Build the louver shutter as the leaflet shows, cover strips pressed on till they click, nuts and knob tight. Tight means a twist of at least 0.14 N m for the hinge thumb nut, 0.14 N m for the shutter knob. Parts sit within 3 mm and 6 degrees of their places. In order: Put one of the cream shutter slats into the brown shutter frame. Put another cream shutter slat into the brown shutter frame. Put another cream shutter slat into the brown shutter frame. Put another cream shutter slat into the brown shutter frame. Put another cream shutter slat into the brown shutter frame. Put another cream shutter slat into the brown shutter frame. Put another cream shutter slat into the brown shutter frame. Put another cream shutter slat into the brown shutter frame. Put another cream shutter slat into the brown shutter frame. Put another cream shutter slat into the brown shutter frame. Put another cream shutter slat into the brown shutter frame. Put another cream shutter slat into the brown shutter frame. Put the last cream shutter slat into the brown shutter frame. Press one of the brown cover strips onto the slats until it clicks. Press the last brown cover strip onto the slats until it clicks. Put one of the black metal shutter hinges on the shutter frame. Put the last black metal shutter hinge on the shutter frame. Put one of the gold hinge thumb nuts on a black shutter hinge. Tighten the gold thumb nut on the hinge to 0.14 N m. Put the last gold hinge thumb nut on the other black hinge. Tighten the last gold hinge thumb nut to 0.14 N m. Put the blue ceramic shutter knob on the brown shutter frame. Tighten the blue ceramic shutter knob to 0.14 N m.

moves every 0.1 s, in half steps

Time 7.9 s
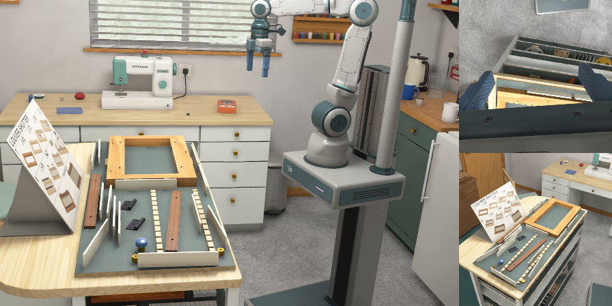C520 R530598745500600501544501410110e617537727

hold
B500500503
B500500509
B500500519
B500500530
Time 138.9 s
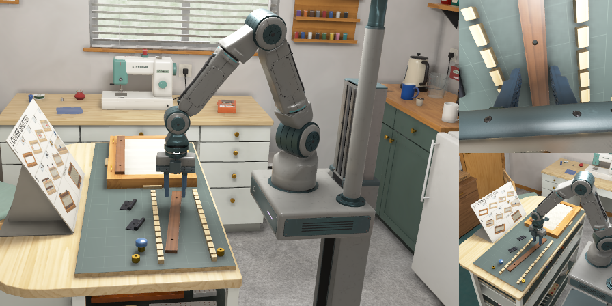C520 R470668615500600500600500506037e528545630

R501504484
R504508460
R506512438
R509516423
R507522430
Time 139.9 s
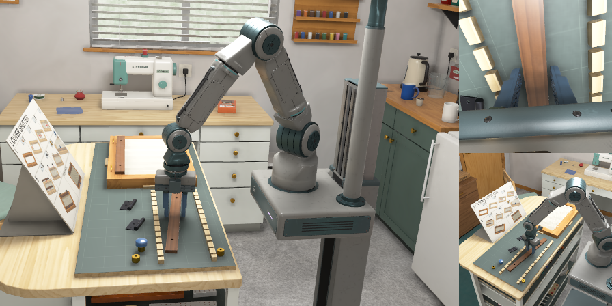C520 R472675597500600500600500506037e525550619

R500500500
R500500500500498500463
hold
hold
hold
R499482501
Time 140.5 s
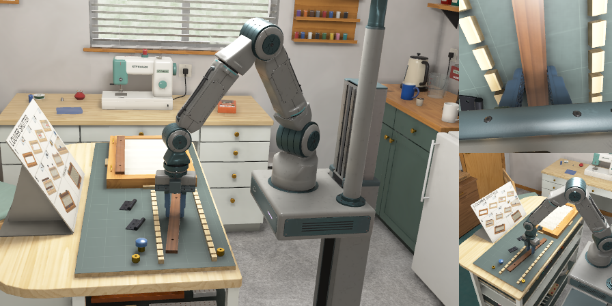C520 R472675597500600500600500507029e525550619

R499454501
R499430516
R496418540
R493434572500498500500e532468554
R489466602e516478550
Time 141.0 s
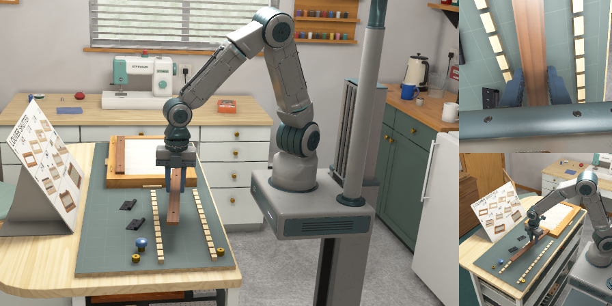C520 R471659608499600500600501508029e533543629

R489492618501496499500e502486545
R487500625501496499500e496490545
R487500625500496500500e493492543
R489502624500496500500
R489502624500496500500
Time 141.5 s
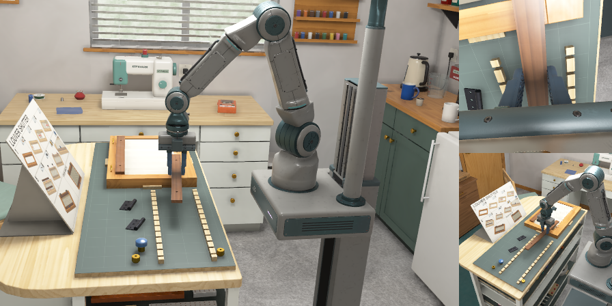C520 R468659640500600500599500512029e532540641

R487500625
R489500624500496500500
R487500622
R487502622501496501500
R487500625501496501500
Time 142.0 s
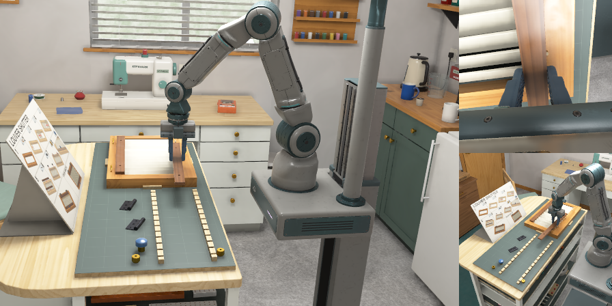C520 R465659668500600500599500515029e527541651

R487500625500496500500e464514530
R489500624501496499500
R487500622
R487500622501496501500
R490508605
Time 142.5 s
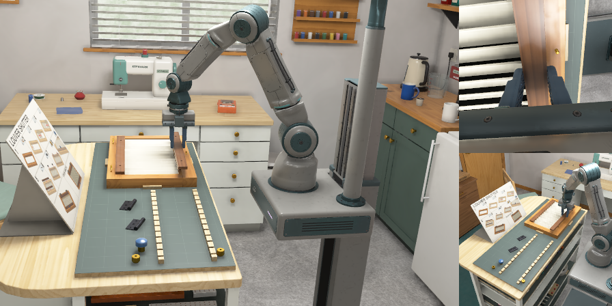C520 R462659704500600500598500519029e518545661

R494520571500498500500
R496522537
R498512514
hold
hold
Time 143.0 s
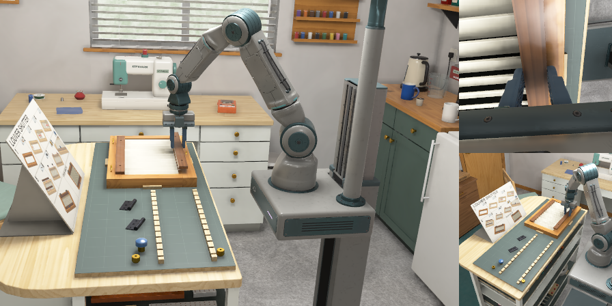C520 R461663711500600500598500519029e512548666

hold
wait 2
R500504500
R500508500
R500512500
R500512500
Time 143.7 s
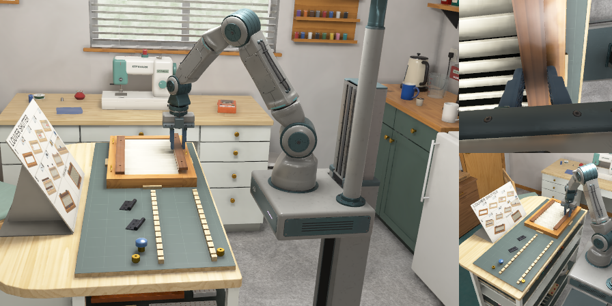C520 R461664711500600500598500519029e512549666

R500512500
R500510500
R500512500
R501512499
R501514499
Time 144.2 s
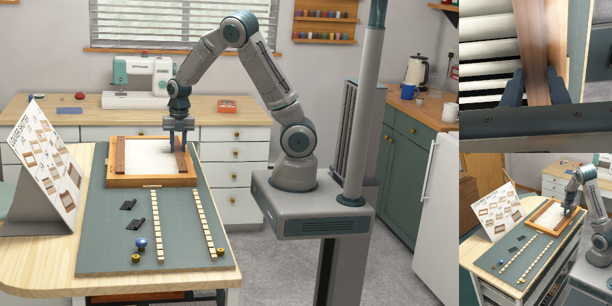C520 R461666711500600501598500519029e511550666

R500518500
R500500500500500500500
hold
hold
hold
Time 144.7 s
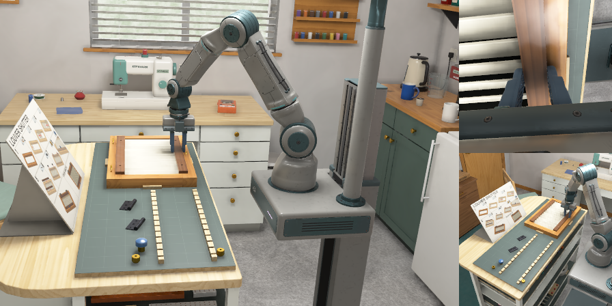C520 R462667711500600501598500519029e511550667

hold
hold
R499496499
R499494499
hold
hold
R500500500
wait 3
R500500500500500500540
R500500500500500500540
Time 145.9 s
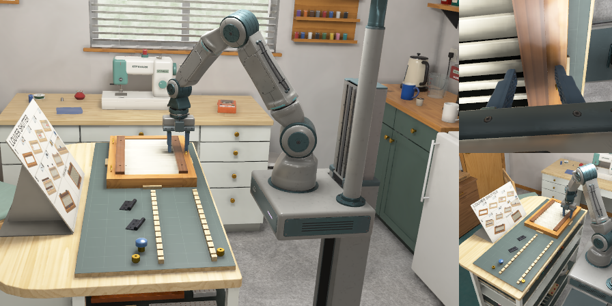C520 R461666711500600501598500519065e511550667

R501500499500500500521
hold
R500488497
R497462494500498500500
R492446476500490500500
